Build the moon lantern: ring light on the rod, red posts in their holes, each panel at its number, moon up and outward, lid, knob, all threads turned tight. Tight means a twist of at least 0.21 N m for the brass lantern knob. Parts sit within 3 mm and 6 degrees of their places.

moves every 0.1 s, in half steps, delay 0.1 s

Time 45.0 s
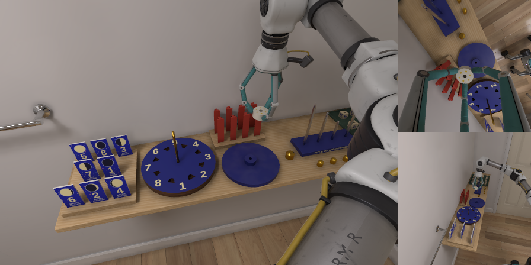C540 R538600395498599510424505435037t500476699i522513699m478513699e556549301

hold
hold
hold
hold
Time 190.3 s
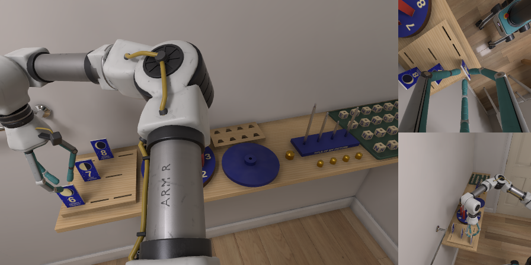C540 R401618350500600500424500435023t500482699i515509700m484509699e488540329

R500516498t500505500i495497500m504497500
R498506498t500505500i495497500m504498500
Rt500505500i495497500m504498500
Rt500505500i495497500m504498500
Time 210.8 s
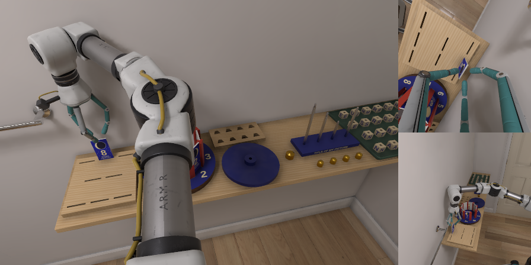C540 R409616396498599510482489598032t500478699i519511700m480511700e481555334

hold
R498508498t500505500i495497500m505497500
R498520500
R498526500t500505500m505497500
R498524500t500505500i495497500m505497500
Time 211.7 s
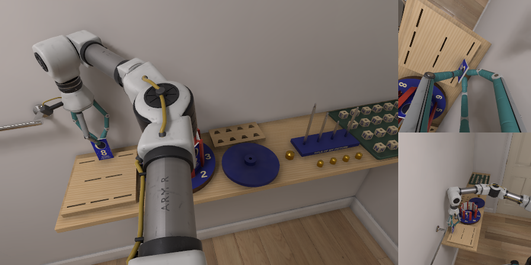C540 R409620397498599510482489598009t500488699i510505700m491505700e481558335

R501498496t500501500i495497500m505497500
Rt500499500i495497500m501499500
Rt500506498i495496497m506496497
R498496498t500514495i486491492m515491492
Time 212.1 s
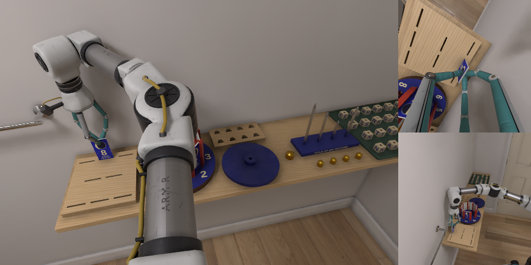C540 R409620397498599510482489598004t500489700i505503700m494504700e481558335

R498486498t500521491i477486487m524486487
R499474496t500521491i476485487m525485487
R499458496
R499444496m524485487
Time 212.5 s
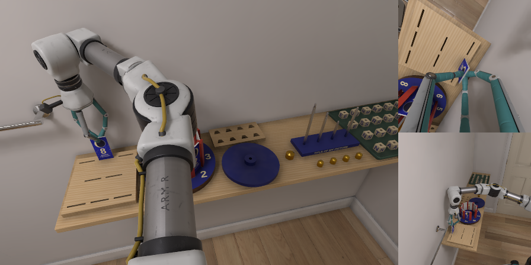C540 R409618397498599510482490598000t500492698i504504699m496504699e481557334

R498422498
R498404498
R497396495
R499398496
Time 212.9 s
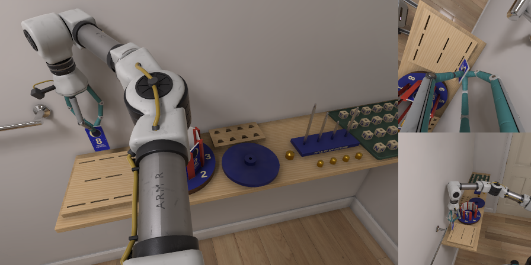C540 R409606397498599510482489598000t500492698i504504699m496504699e479552333

R499418496
R499440496
R498466498
hold
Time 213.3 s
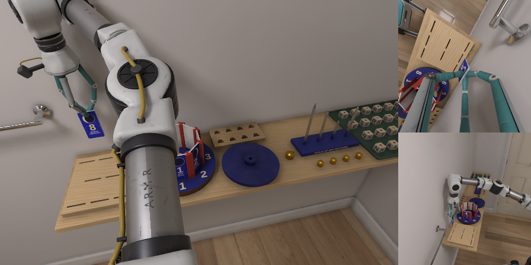C540 R409593397498599510482489598000t500492698i504504699m496504699e475545331

hold
hold
R501496496
hold
R507496493500502500500
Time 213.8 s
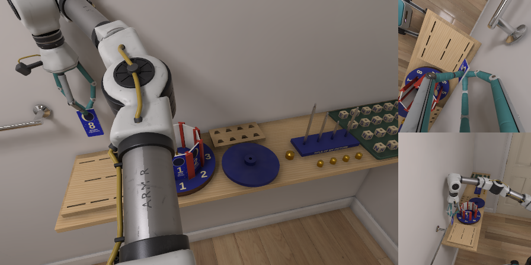C540 R409592397498599510482489598000t500492698i504504699m496504699e474544330

R519494488500508500500
R542492476500518500500
R566488465500530500500e583486503
R593484454498540500500e609486498
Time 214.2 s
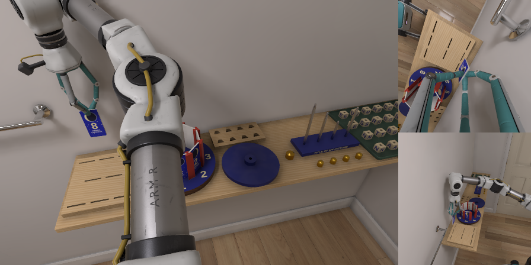C540 R413591395499599510488489599000t500492698i504504699m496504699e478544330

R616482444498550500500
R627482436496554499500
R634482433498558500500
R634480435498558500500
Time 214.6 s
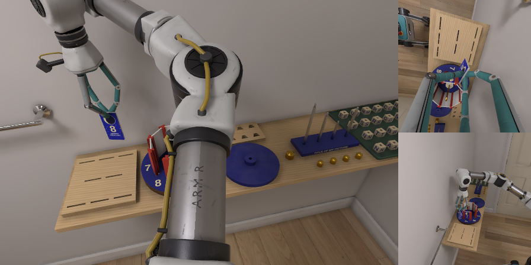C540 R433589386501599510516490598000t500492698i504504699m496504699e499541329

R631478437498558500500
R621484439498552498500e609490457
R603492447498546498500e591484455
R576508458498534498500
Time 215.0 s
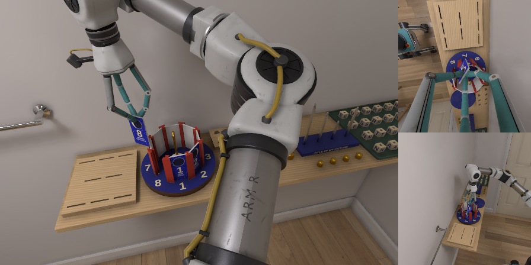C540 R455586376504599509546490588000t500492698i504504699m496504699e520541323

R546520475498522500500
R521526488
R507518495
hold
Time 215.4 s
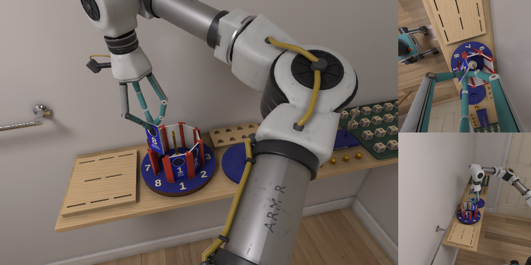C540 R463590372506600508557491582000t500492698i504504699m496504699e530540318

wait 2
R498498498
R498500498
hold
R498502498
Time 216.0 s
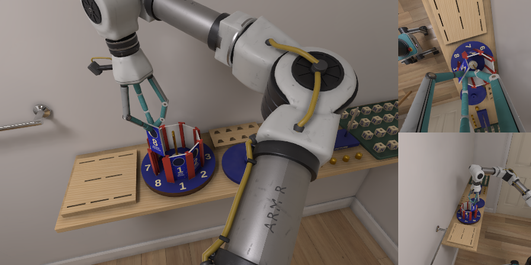C540 R463590372506600507557491582000t500492698i504504699m496504699e531541318

R499502496
R499504496
hold
hold
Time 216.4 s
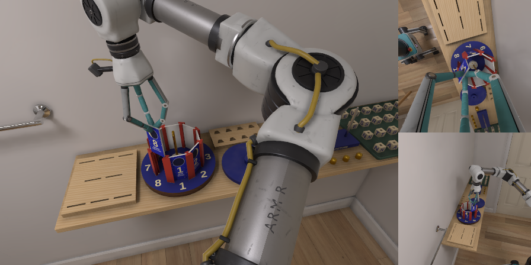C540 R463591372506600507557491582000t500492698i504504699m496504699e531541318

hold
hold
R498514498
R498532498
R500552498
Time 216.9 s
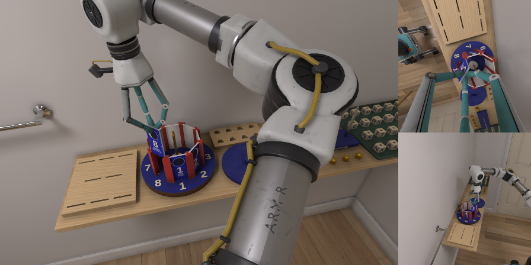C540 R463593372506600508557491582000t500492698i504504699m496504699e531541319

R500564498
R498570498
R498572498
R498570498
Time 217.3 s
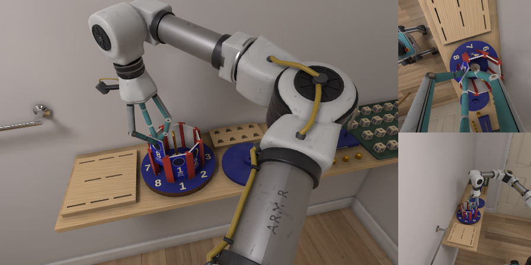C540 R463604372506600508557491582000t500492698i504504699m496504699e533546319

R498564498
R499550496e508518502
R498534498
R499518496
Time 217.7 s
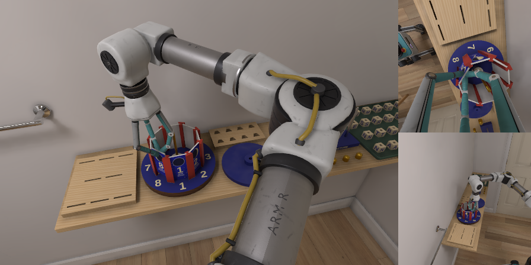C540 R463614372506600507557491582000t500492698i504504699m496504699e534551320

hold
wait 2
R498496498
hold
Rt500510496i488492494m512492494
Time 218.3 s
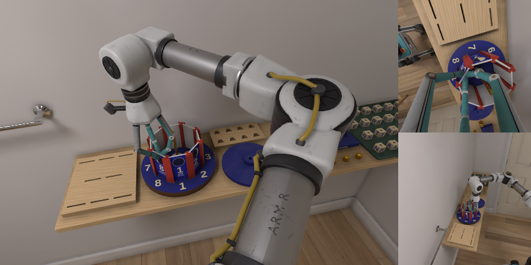C540 R463616372506600507557491582000t500492698i504504699m496504699e535551320

R498498498t500499500i500500501m500500501
R498500498i501500500m499500500
Rt500499500i501501500m499501500
R498496498t500499500i501501499m499501499
R498488498t500498500i502501500m498501500
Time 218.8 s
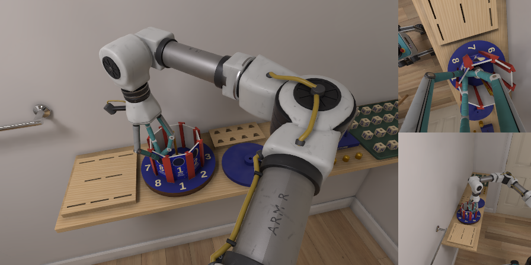C540 R463616372506600507557491582004t500490699i506505699m494505700e535551320

R501476496t500491500i509504500m491504500
R501462496t500485500i514507500m486507500
R515450497t500482501i517509500m483509500
R539442500t500483500i516509500m484508500
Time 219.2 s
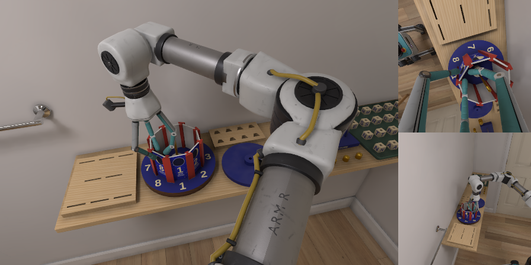C540 R464613372506600507557491582029t500477699i517511699m483511699e535550320

R575452501498500502500t500491500
R610478502t500497500
R634502505495500503500
R647516510495500503500e583536443
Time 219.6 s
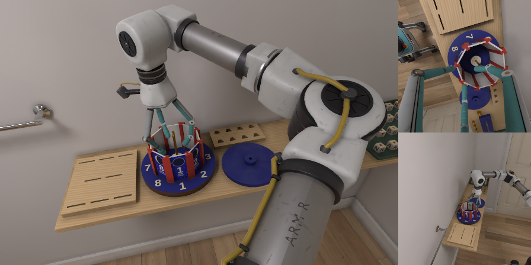C540 R476606372505600507557492582057t500465699i530518699m470517699e541550315

R650520516495498503500e574536446
R648522524495498503500e559528451
R644524534
R640524543496500501500
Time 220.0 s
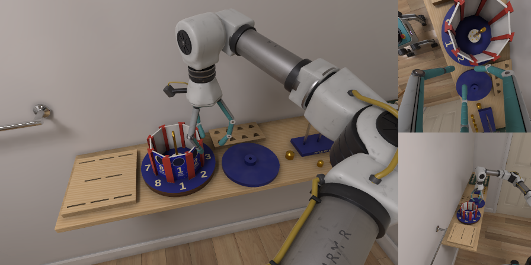C540 R502610375502600503556496583057t500465699i530518699m470517699e554556306

R635536548496500501500
R625556548496498501500
R602578539498498502500
R572594527
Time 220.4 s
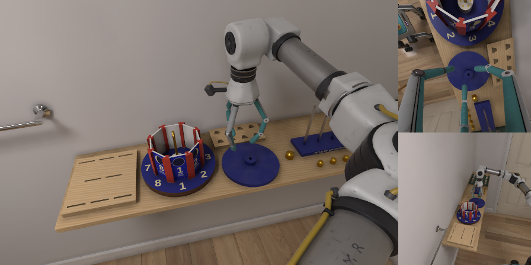C540 R524618383500600500556499583057t500465699i530518699m470517699e559560302

R542590515
R519574506
R506548499
R500524498
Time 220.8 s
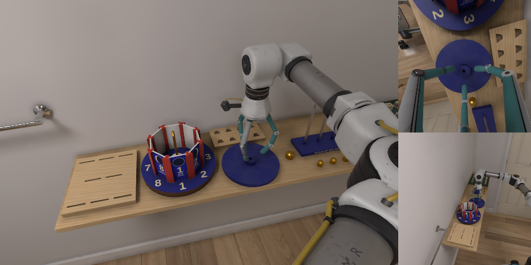C540 R532632386500600500555500583057t500465699i530518699m470517699e561565301

hold
hold
hold
hold
R497510495t500505500i496497500m504498500
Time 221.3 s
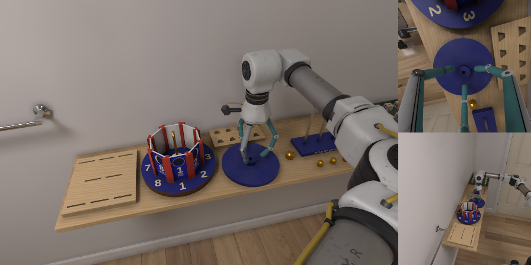C540 R532635386500600500556499583057t500465699i530518699m470517699e561566301

R497522495
R497528493t500505500i496497500m504498500
R499524496t500505500i496498500m504498500e500502500
R499514496t500505500i496498500m504498500
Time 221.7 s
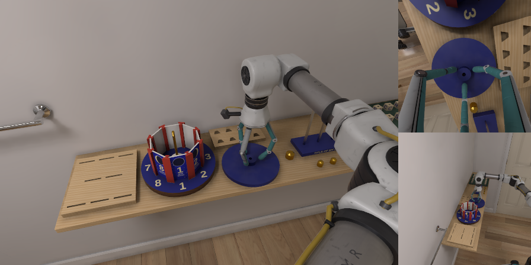C540 R532638386500600500556499583046t500471699i526515699m474515699e561567301

Rt500505500i496498500m504498500
Rt500505500i496498500m504498500
Rt500499500i496498500m504498500
Rt500498500i496497500m504498500
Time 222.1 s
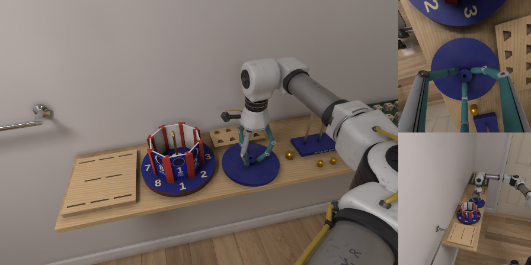C540 R532640386500600501556499583035t500476699i521512699m479512700e561567300

Rt500505499i495497499m505497499
Rt500517496i482490494m518490494
R498496498t500526491i470483487m530483487
R498484498t500527490i466480484m534480484
R498468498
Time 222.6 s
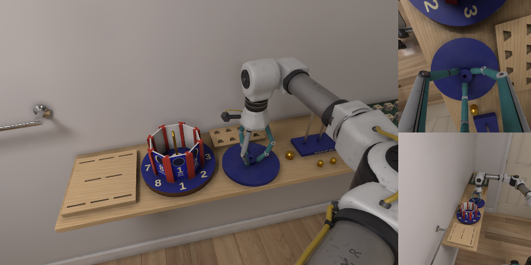C540 R532640386500600500556499583031t500479698i519512699m481512699e561567300

R496444497m534479484
R496424497
R496402497
R499392496
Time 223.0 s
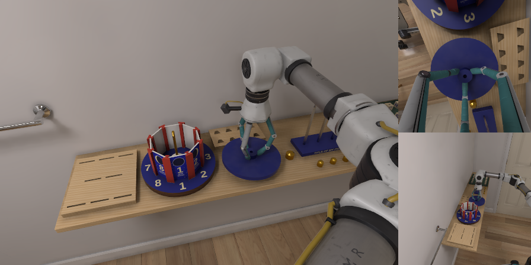C540 R532631386500600501556499583030t500480698i519512699m481512699e561565301

R498400498
R499424496
R499454496
hold
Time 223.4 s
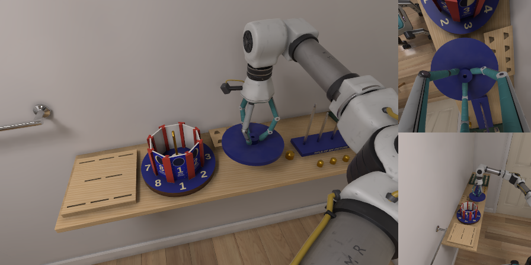C540 R532616386500600501556499583030t500480698i519512699m481512699e560561301

hold
hold
hold
R495478497
R486458497
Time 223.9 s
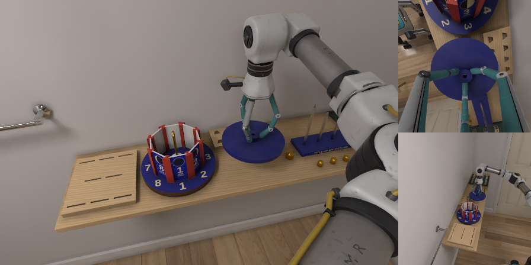C540 R532615386500600500556499583030t500480698i519512699m481512699e559560302

R456438497t500524492i466480484m534480484
R421430496e464464527
R382436496
R356446497
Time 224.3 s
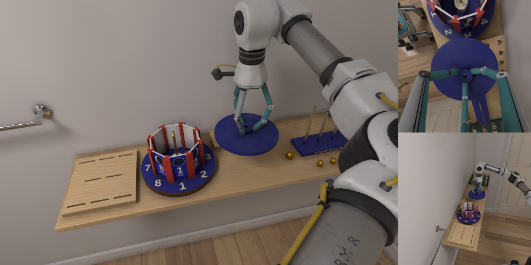C540 R524606386500600501556499583030t500480698i519512699m481512699e556557304

R342456496502500498500
R338460495
R338458495
R342462494e412468551
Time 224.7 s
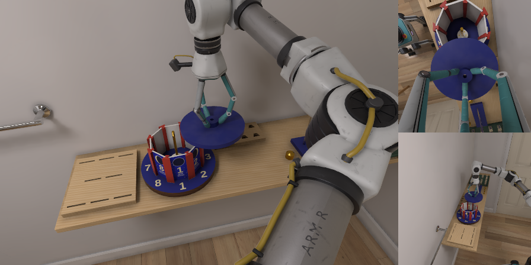C540 R498599386501600501556498583030t500480698i519512699m481512699e546551312

R360484496e424478542
R384512497502500500500i466481484m535481484
R427532497
R462542496
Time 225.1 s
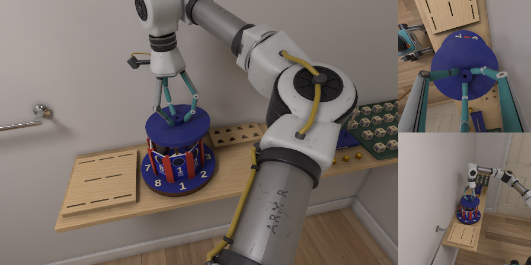C540 R475597386501600502556498583030t500480698i519512699m482512699e533546319

R486532497
R497516495500500500500
R499502496
hold
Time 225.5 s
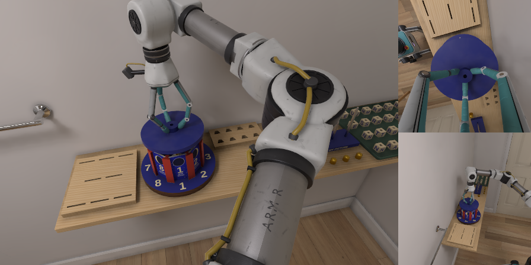C540 R473602386501600502556498583030t500480698i519512699m482513699e532548321

hold
R498498498
R498500498
R498502498
R498504498i465481484
R499504496
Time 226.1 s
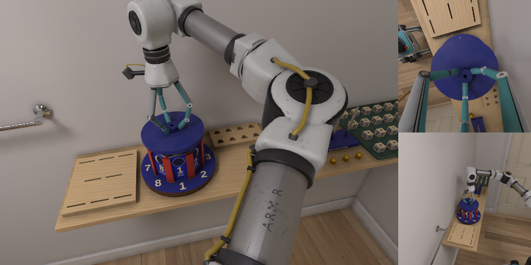C540 R473603386501600502555498583030t500480698i519512699m482513699e532549321

R499504496
hold
R498500498
hold
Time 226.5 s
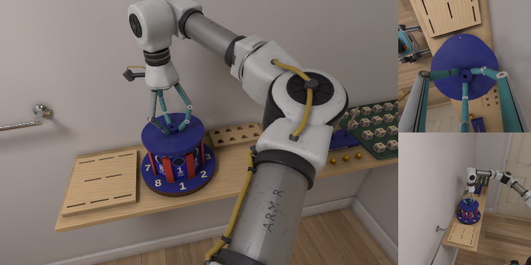C540 R473604386501600502555498583030t500480698i519512699m482513699e532549321

hold
hold
R499510496
R499524496
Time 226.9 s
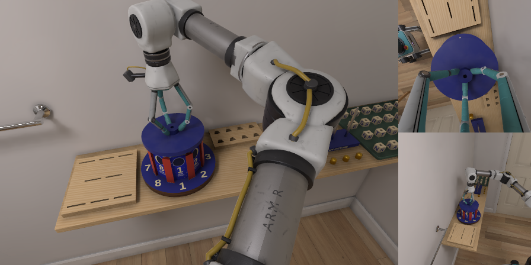C540 R473604386501600502555498583030t500480698i519512699m482513699e532549321

R499534496
R498530498i464482483
R496518497
hold
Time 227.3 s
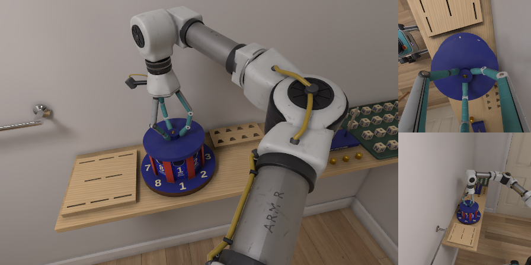C540 R473610386501600502555498583030t500480698i518513699m481512699e533551321

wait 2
R499498496t500518494i473485489m527486489
R498500498t500506498i491495497m509495497
Rt500499500i501500500m499500500
Rt500499500i501501500m499500500
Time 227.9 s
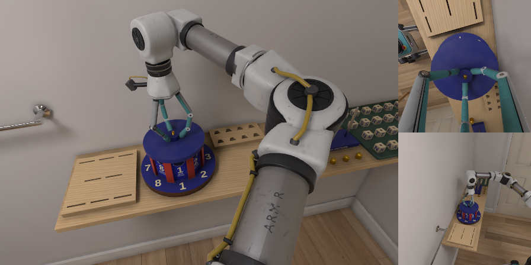C540 R473611386501600502555498583031t500479698i518513699m481513699e533552321

Rt500498500i501501500m499501500
Rt500498500i501501500m499501500
R501492496t500494500i505502500m495503500
R501482496m495502500
R501466496t500496501i504501500
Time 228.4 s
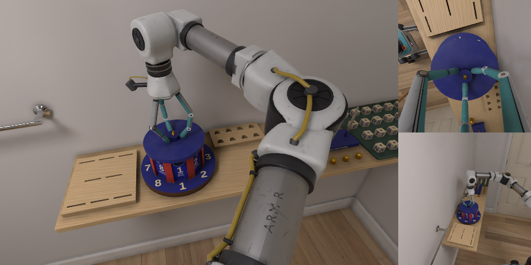C540 R473611386501600502555498583039t500475699i522515699m477514700e533552321

R507454497500502500500t500498501i502500500
R531448500500506500500
R561454502500512500500t500499500
R601480506500518500500e549502469
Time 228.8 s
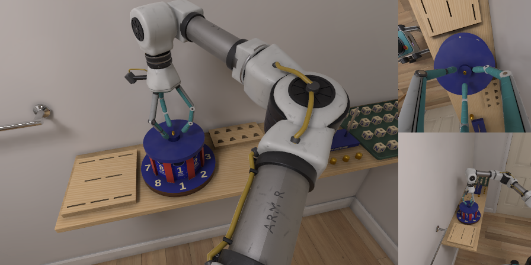C540 R474605386501600502556498583048t500470699i526516699m474516700e533550321

R627510508500522502500e565516462
R647534508500524502500
R653542509500526500500
R653542509500526500500
